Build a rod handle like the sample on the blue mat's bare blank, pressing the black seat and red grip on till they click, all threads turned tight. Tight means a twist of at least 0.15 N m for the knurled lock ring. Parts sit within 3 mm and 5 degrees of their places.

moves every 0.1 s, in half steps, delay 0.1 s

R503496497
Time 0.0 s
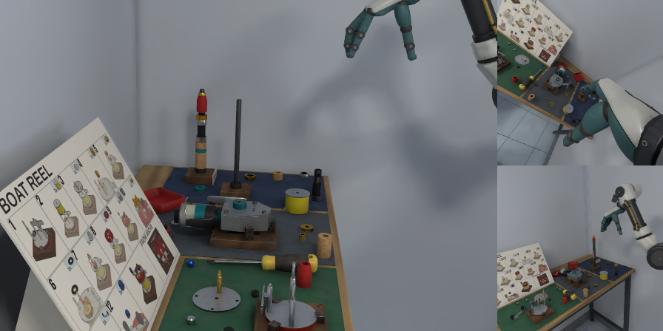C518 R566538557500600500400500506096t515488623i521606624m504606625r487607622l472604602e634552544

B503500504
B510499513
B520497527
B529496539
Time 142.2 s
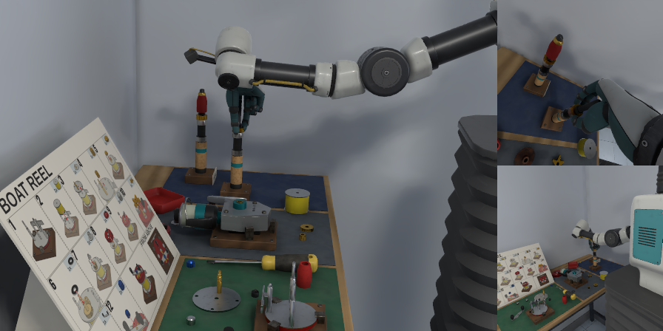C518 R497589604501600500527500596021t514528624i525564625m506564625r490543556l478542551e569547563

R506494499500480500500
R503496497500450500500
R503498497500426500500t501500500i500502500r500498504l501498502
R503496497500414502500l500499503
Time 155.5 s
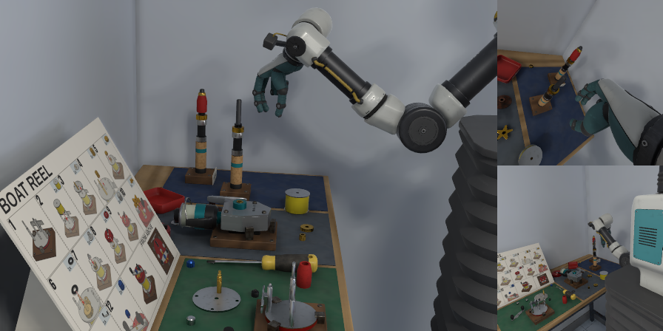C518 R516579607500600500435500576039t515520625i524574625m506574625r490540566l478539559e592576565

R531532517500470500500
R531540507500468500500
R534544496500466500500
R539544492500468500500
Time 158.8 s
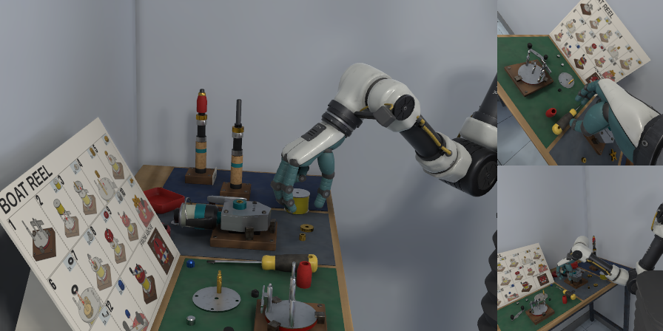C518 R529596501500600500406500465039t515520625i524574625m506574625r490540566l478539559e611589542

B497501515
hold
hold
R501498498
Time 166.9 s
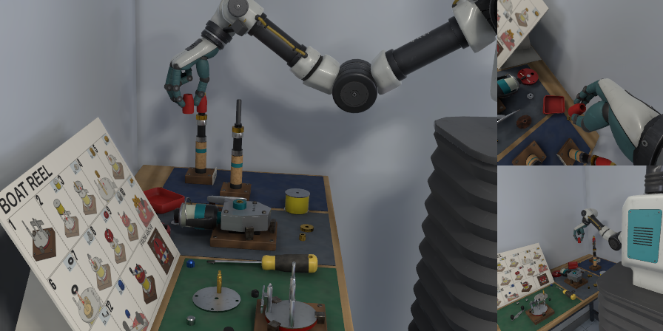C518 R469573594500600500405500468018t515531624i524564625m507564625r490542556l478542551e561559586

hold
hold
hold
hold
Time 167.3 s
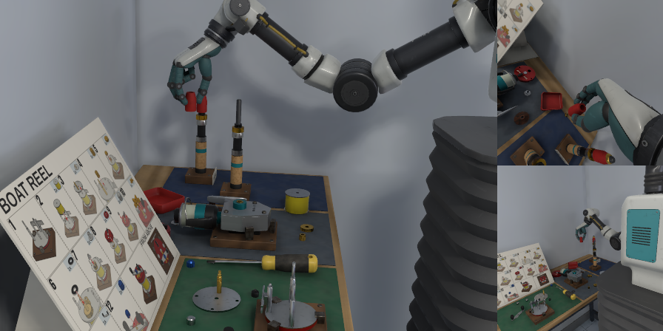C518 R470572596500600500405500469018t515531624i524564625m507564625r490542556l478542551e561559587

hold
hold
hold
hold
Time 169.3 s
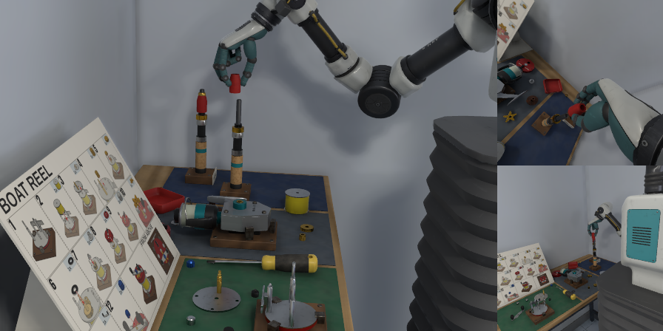C518 R494563605500600500401500488018t515531624i524564625m507564625r490542556l478542551e579565606

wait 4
R503496497
hold
R503496497
hold
hold
R511504493
R518512491
R518516491
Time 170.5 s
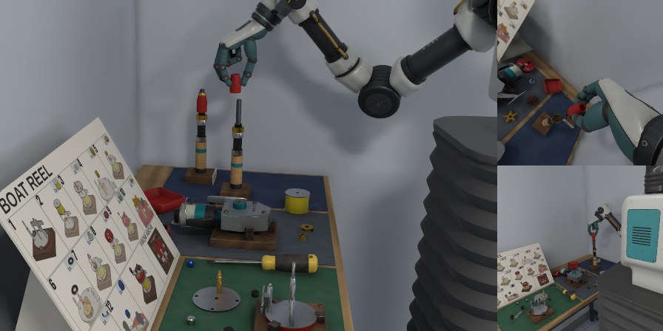C518 R495563604500600500401500488018t515531624i524564625m507564625r490542556l478542551e579566607

R511516495
R505518497
R501522498
R501530498t500515495m499491496r500501500
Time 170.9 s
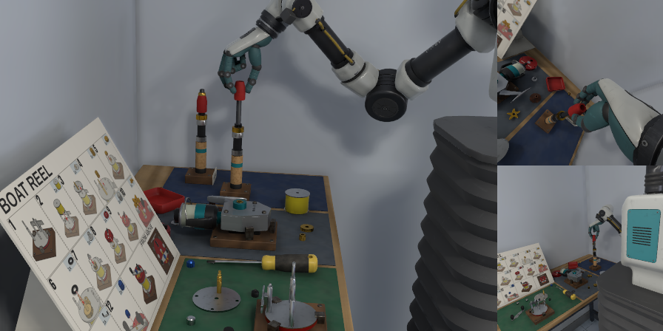C518 R497567604500600500401500488018t515531624i524564625m507564625r490542556l478542551e583568608

R503542497
R503546497
R503546497
R503536497
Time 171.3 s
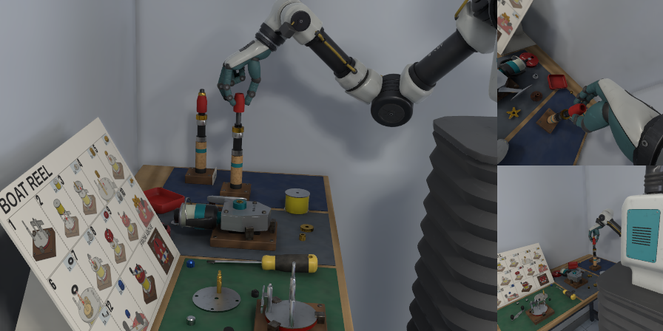C518 R497575604500600500401500488018t514531624i524563625m506564625r490543556l478542551e587571607

R503522497
R503510497
hold
hold
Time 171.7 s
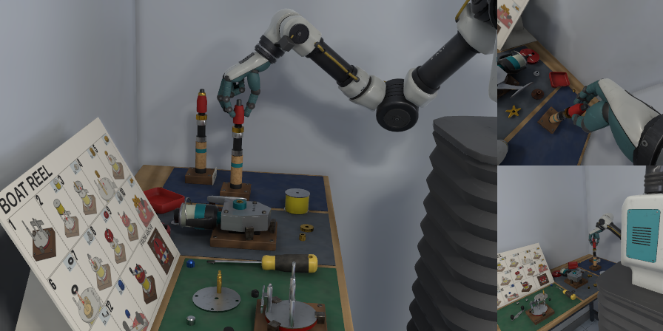C518 R497581604500600500401500488018t514531624i524563625m506564625r490543556l478542551e589573606

Rt501512497i499494499m500494498
Rt500504499i500498499m500498499
Rt500499500i500501500m500501500
Rt500497500i500503500m500503500
Rt500497500
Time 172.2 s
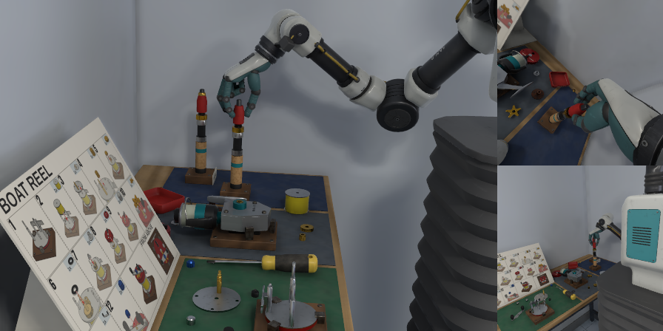C518 R497581604500600500401500488020t514530624i524565625m506565625r490543556l478542551e589573606

hold
R501494498
R501486498
R500478498
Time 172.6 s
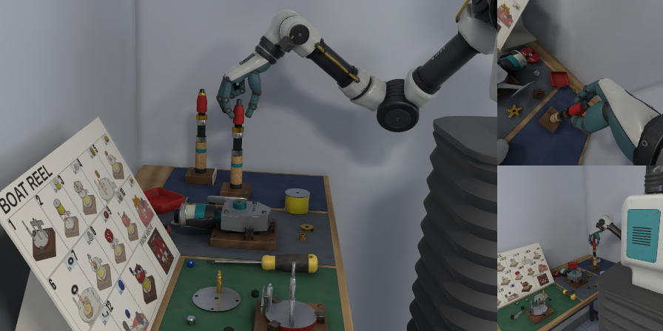C518 R497581604500600500401500488025t514527624i524567625m506567625r490543556l478542551e589573606

R500470498
R501468498t501502500i499497500m501497500r500497510l501497509
R503470497t501505500i499498500m500499500l501497508
R501474498t501502500i500498500m500498500l501498507
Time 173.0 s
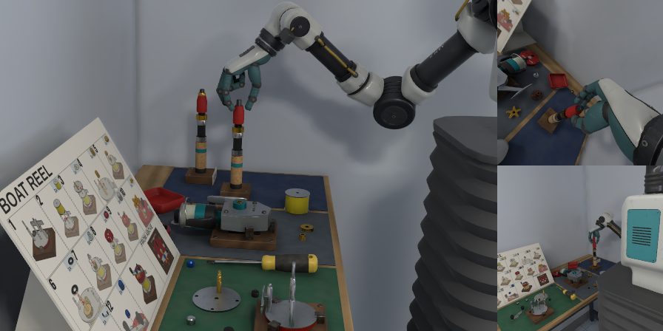C518 R497576604500600500401500488022t514528624i524565625m506566625r490541562l479540556e587572607

R501484498t501505499i500497499m500498499r500500501l500500501
Rt500499500i500501500m500501500r500500501l500500501
Ri500501500m500500501
Rt500501501i500497501m500497501
hold
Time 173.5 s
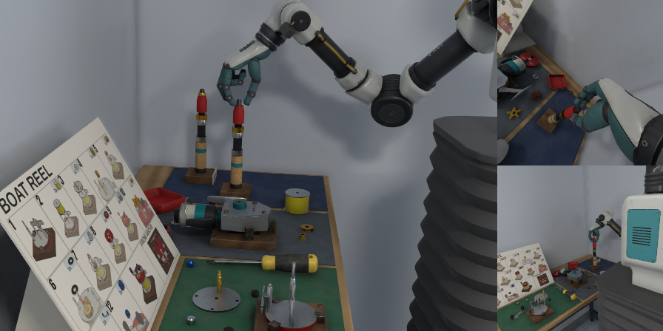C518 R497574604500600500401500488020t515531624i524565625m506566625r490540566l479539560e586571607

Rt500503499i500499499m500498499r500500499l500500499
Rt501509497i499496498m500495498r500500498l500500498
Rt499500500i500499500m500499500r500500499l501500500
Rt500498501i500500501r500500501
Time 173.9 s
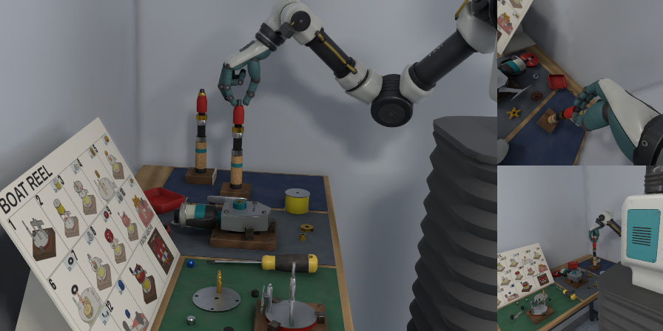C518 R497574604500600500401500488011t515535623i523561624m506561624r490540565l478539559e586571607

R501494498t500496502l500500501
hold
hold
Rt500501499
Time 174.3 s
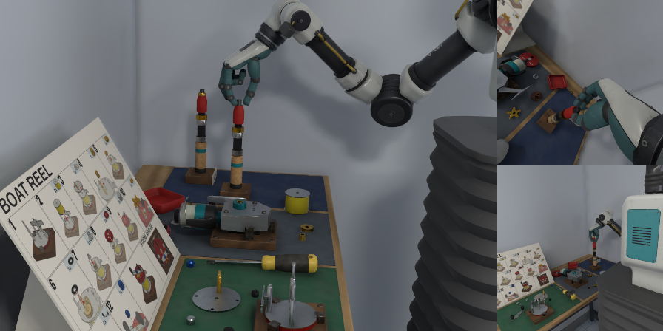C518 R497573603500600500401500488013t515533624i523561625m506561625r490540566l478539560e586571607

Rt500501499
hold
Rt500504500i500495500m500495500
hold
Rt500504500i500494500m500495500
Rt499500500i500494500m500501500
Rt500501499i500499499m500499499r500500499
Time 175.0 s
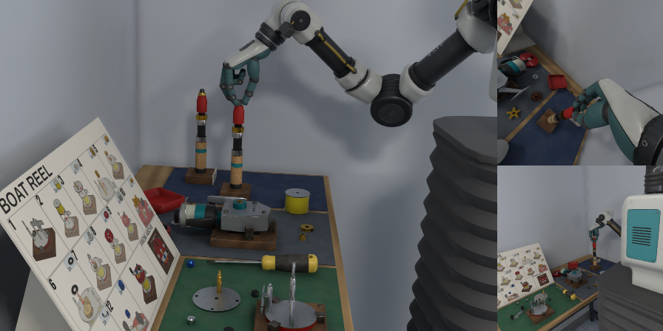C518 R497573604500600500401500488006t515536625i524556626m506557626r490540566l478539560e586570607

Rl500500499
Ri500501499
Rt500501500r500500499
R501498498l501500499
hold
R501502498
R504506499
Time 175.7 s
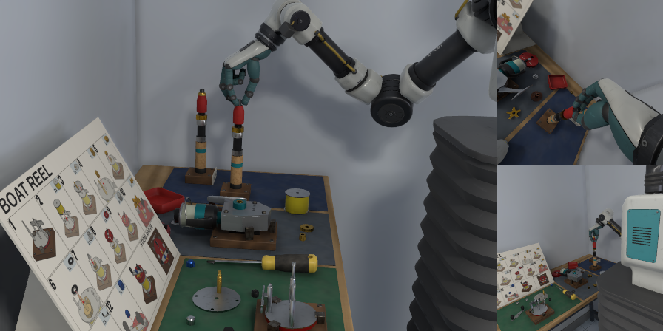C518 R497573603500600500401500488006t515536624i524556625m506558625r490540565l479539558e586571607

R504512499
R504518499500500500500
R503522497m500500501
R504528499
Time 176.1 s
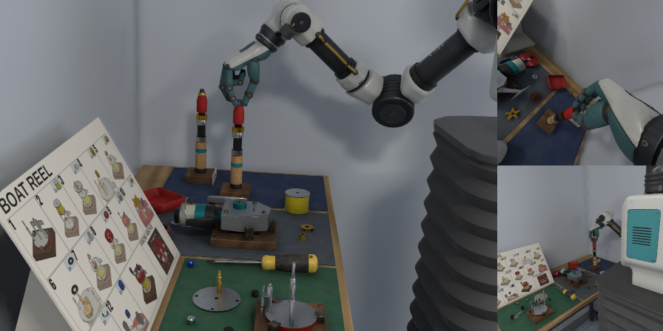C518 R497574603499600500401499488006t515535624i524556625m506557624r490540565l479539558e587571607

R504532499
R504538499m500500502
R504540499
R504540499
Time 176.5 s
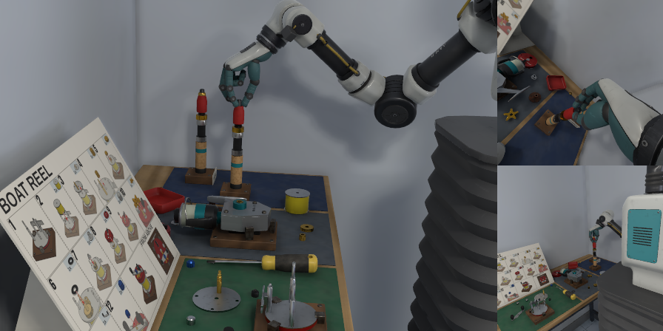C518 R497574603497600501401497488006t515535624i524555625m506556623r490540565l479539558e587571607

R504540499
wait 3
R504532499
R504522499
R504512499
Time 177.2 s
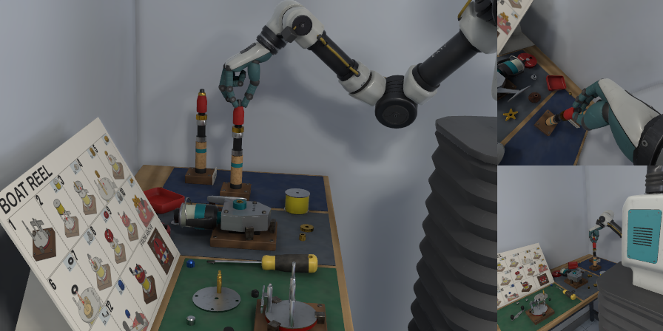C518 R497575603497600501401497488006t515535624i524555625m506556623r490540565l479539558e587571607

R506504499
R506500499
R504498499
R503498497
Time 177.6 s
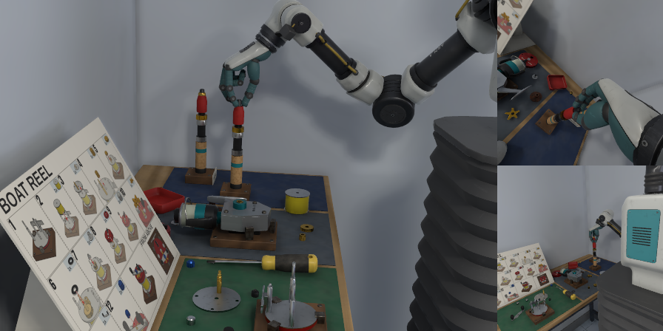C518 R497574604499600500401499488006t515535624i524556625m506557624r490540565l479539558e587571607

R503498497
hold
Rt500501500
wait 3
Rt500499500i500501500m500501500
Rt500496500i500504500m500504500
Rt500494500i500506500m500506500
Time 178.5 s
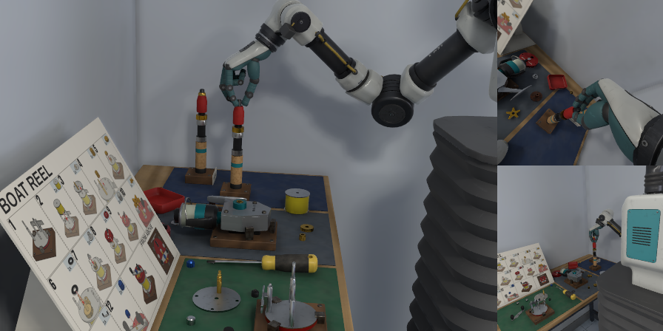C518 R497574604500600500401500488007t515535624i524557625m506557625r490540565l479539558e586571607

Rt500492500i500510500m500512501r500500501l500500501
Rt500494500m500513501
Rt500496500
Rm500501500
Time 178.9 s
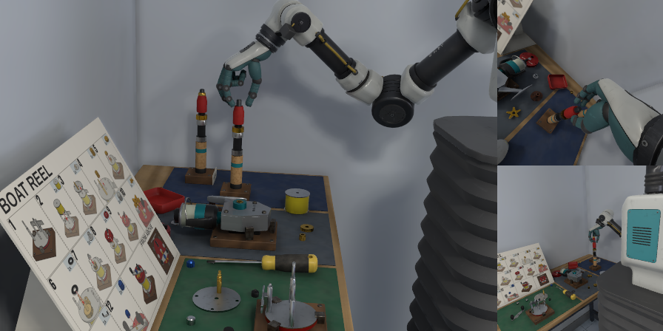C518 R497574604500600500401500488027t515527624i524567625m506570625r490540565l479539559e587571607

Rm500497500
hold
hold
hold
hold
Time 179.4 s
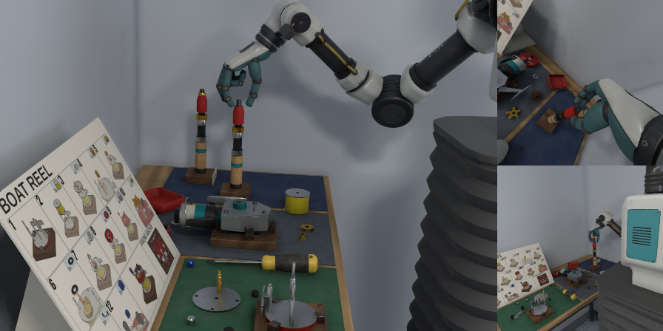C518 R497574604500600500401500488027t515526624i524568625m506568625r490540566l479539559e587571607

R501500498
R501514498
R501528498t500505500i499495500m500495500
R503528497
R501516498t500505500i500495500m500495500
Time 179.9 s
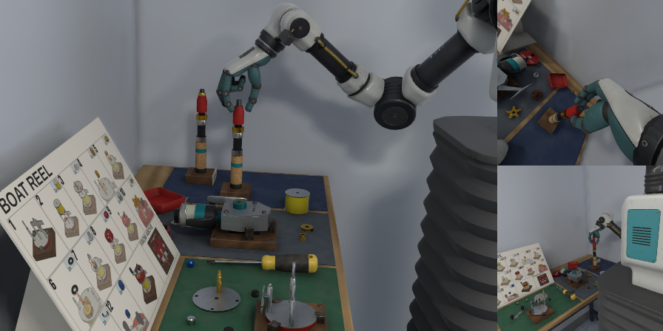C518 R497577604500600500401500488025t515527624i524566625m506567625r490540566l479539559e588572607

Rt500501500i500499500m500499500
Rt501505499i500498499m500498499
Rt501509497i499496499m500496498r500500497l500501498
Rt501512497i499495499m500494498l501500497
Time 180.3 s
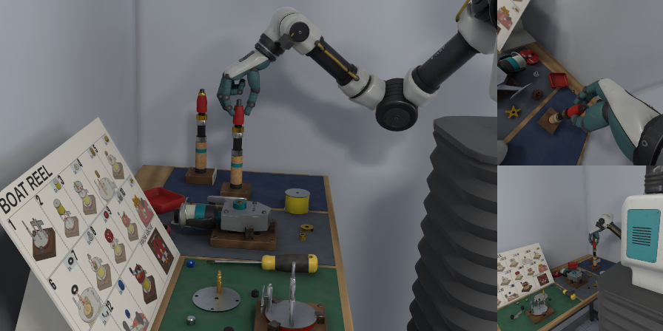C518 R497579603500600500401500488020t515530625i524564625m506565625r490540565l479539559e589573606

R503496497t501511497r500500497l501500497
R503492497i499494498m500494498r500500497l501500498
R501488498r500500497l500500498
R501486498r500500497l500500498
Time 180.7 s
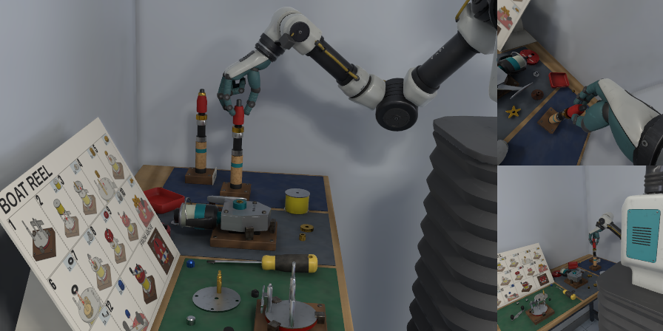C518 R497579604500600500401500488018t515531624i524564625m506564625r490540561l479539555e589573606

R501484498
R503482497r500501497l500501498
hold
hold
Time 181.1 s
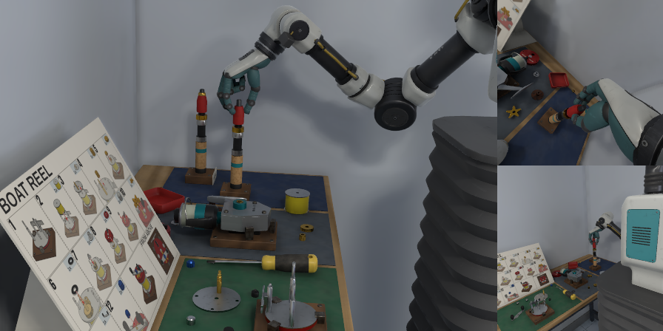C518 R497578604500600500401500488018t515531624i524563625m506564625r490540558l479540553e588572606

Rt501508498r499501499l500501499
hold
Rt501509498i499495499m500494498r500501499l500501499
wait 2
Rt500505499i500498500m500497499
Rt500500499i500500499m500500499
Rt500498500i500502500m500502500
Rt500496500i500504500m500504500
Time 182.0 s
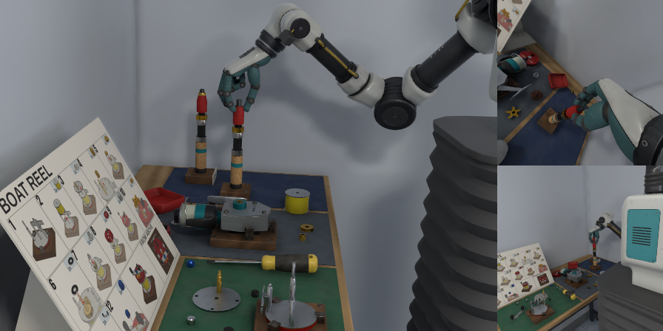C518 R497577604500600500401500488016t515532624i524562625m506564625r490542556l478542551e588572607

Rt500489500i500511500m500511500r500499502l500499501
Rm500509500r500499506l501497503
Rt500493500i500506500m500505500l501498505
Rl500499503
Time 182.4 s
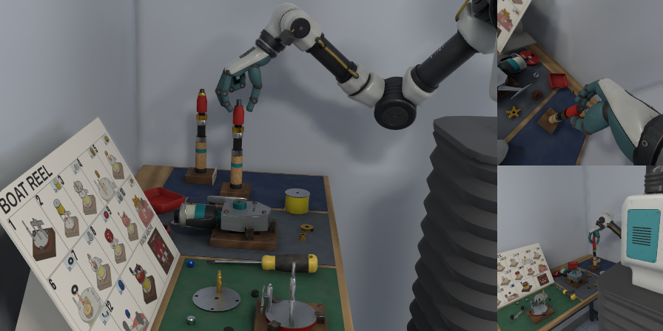C518 R497577603500600500401500488035t515523624i524572625m506573625r490541559l478540553e588572607

Rr500500502l500500502
Rr500500502l500500502
hold
Rr500500502l500500502
R501488498r500500502
R501472498l501500502
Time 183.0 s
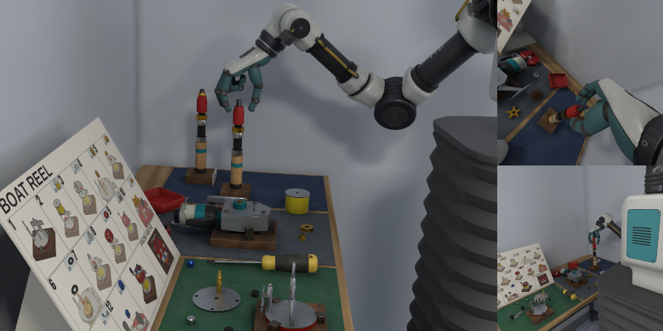C518 R497577603500600500401500488039t515520624i524574625m506574625r490541564l478539558e588572607

R501458498
R502454500
R502464500
R501478498
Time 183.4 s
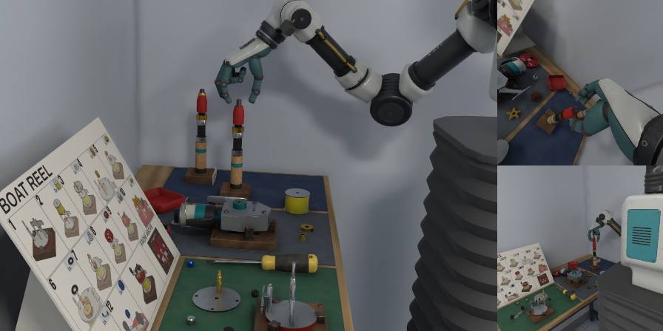C518 R497571604500600500401500488039t515520624i524574625m506574625r490541566l479539560e585570608

hold
hold
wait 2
Rt500496501i499505501m500496498
Rt500487502i497516502m499483488
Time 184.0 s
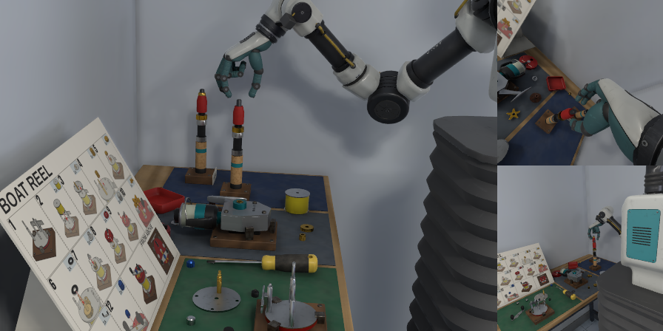C518 R497569604500600500401500488039t515520624i524574625m506574625r490541566l479539560e584569608

Rt500477500i495525500m499471468
Rt500474498i494524497m500477459
Rt500481497i494515497m501490466
Rm501498485
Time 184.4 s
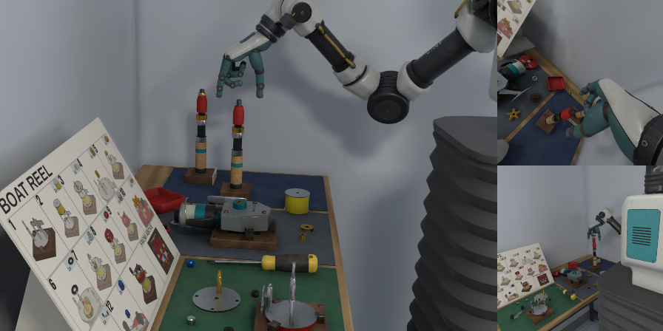C518 R497569604500600500401500488060t515497625i519599626m505545592r490541566l479539560e584569608

Rm500499494
Rm500500497
hold
hold
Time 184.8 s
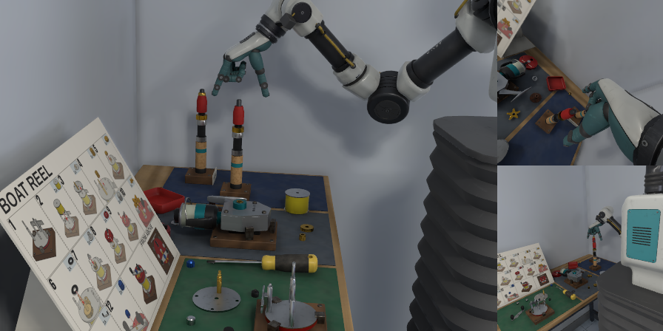C518 R497569604500600500401500488072t515488623i515605624m506543575r490541566l479539560e584569608

hold
R486496495498502500500t500513502i500487502
R468494489496506501500t501516500i500483499
R444490481492512500500t500514498i500486496
R425488473487518499500t500509493i500488485
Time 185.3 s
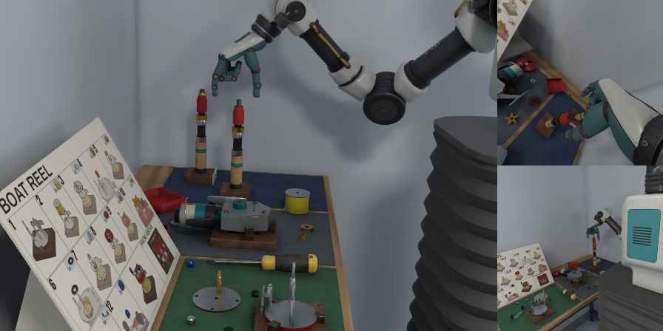C518 R493568602500600498400499490050t515502624i515590624m506544574r490541566l479539560e581569605

R407484468484522500500t501511486i501489485
R400484463482524500500t501510486i502490489
R407484466482524500500t501511490i502490496
R420486470484520502500t500504498i500501500
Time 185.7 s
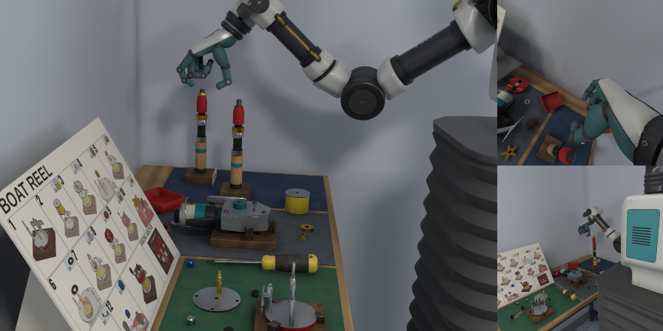C518 R475566596500599486400500505029t516515609i516575608m506544574r490541566l479539560e566564590

R441488480488514503500t500504498i500499499m500500498r500500499l500500499
R459490485495508503500t500504499i500497500m501500500r500499500l499500500
R479492491499504502500t500503499i500497500m500500501l500500501
Rt500501499i500498499m500500501l500501500
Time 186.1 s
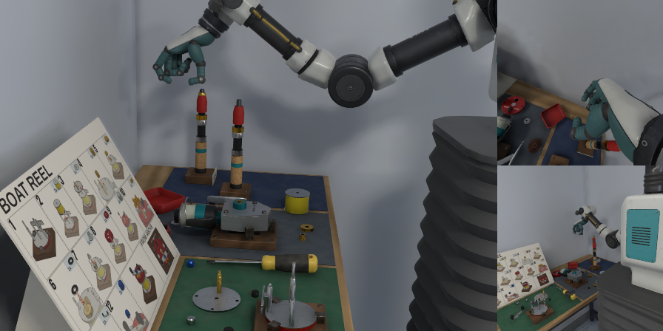C518 R463565592498598479401501513021t516521607i517572608m507544574r490540566l478539559e557556582

Rt500502500i500498500l501500500
Rt501501500i500499500
Rt500501499i500497499m500500499
Rt500500499i500499500m500499500
Rt500502499i500498499m500500499
R502504500t501501501i500501501m500500501e501506504
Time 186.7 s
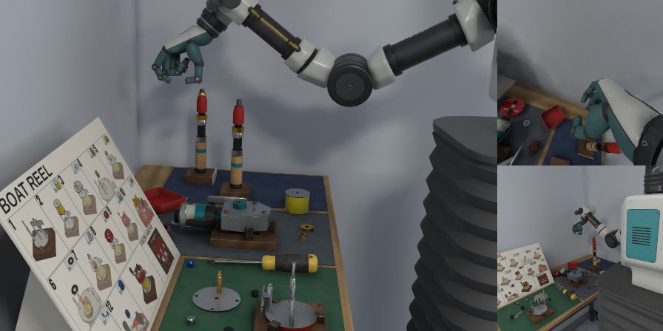C518 R463565592497598479401500514018t517523606i517569607m506543574r490540566l479539560e556555582

R502518500e499520504
R502534500e499538504
R503546497e499550504
R501552498e501554504
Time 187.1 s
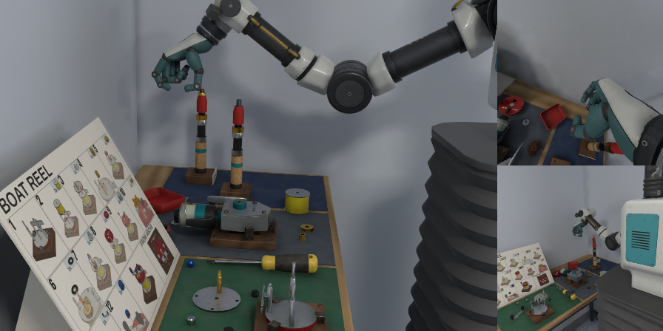C518 R463570592497598479401500514017t517524607i517569608m506543575r490540566l479539560e557559582

R501548498e499552504
R501542498e497550505
R503538497500500500500e495550505
R503540497e495550505
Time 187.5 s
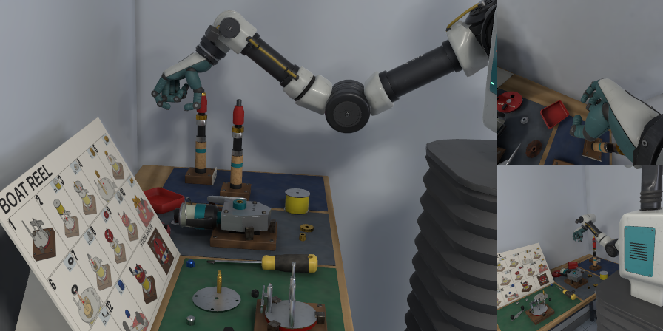C518 R462581592497598479401500514017t517524607i517569608m506543575r490540566l479539560e557570582

R501540498e495550505
R501540498e495550505
R501540498e495550505
R504538499e495550505
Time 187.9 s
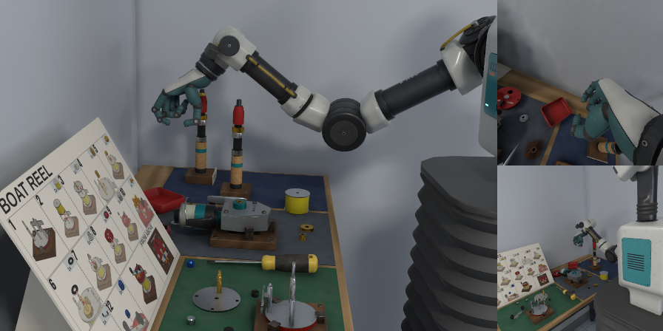C518 R462589592497598479401500514017t517524607i517569608m506543575r490540566l479539560e556580583

R504538499e495550505
R503538497e495550505
R501538498e493550506
R501532498e491550506
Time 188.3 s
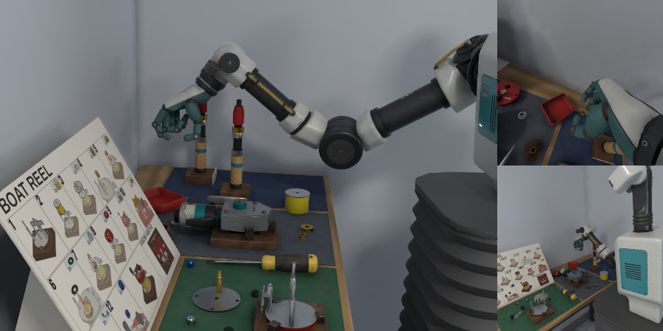C518 R463598592498598479401500514017t517524607i517569608m506543575r490540566l479539560e555590583

R502520500e487544507
hold
R504494499
hold
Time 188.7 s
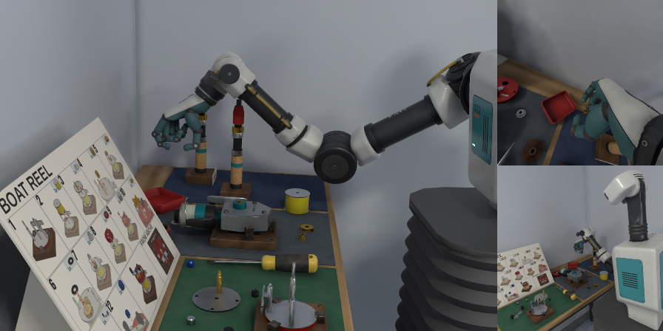C518 R462602592498598479401500514017t517524607i517569608m506543575r490540566l479539560e553599584

hold
R501502498
hold
R498502499
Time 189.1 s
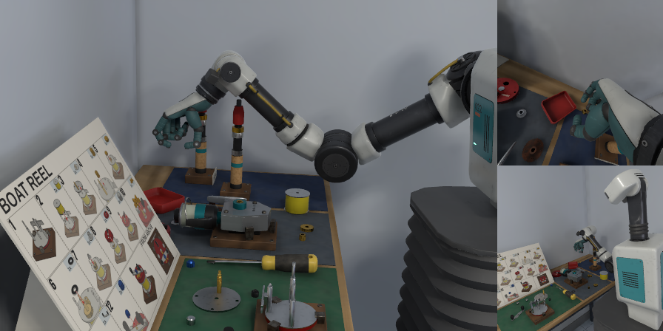C518 R463602592497598479401500514017t517524607i517569608m506543575r490540566l479539560e553599584

R490506500500502502500
R476512504500508502500
R458516504500516500500
R446520505500526500500
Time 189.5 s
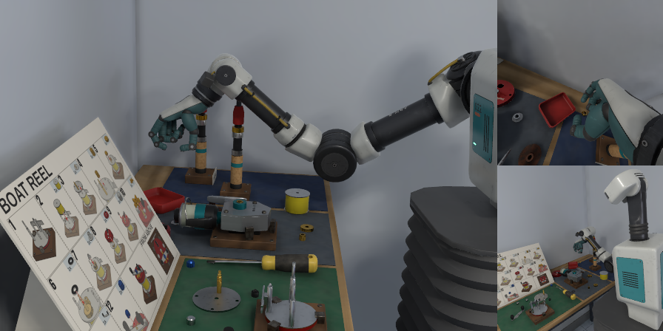C518 R459604593496598479401500517017t517524607i517569608m506543575r490540566l479539560e553598584

R447526509500532500500
R455536517500538502500
R467544525502540501500
R480548528502540501500
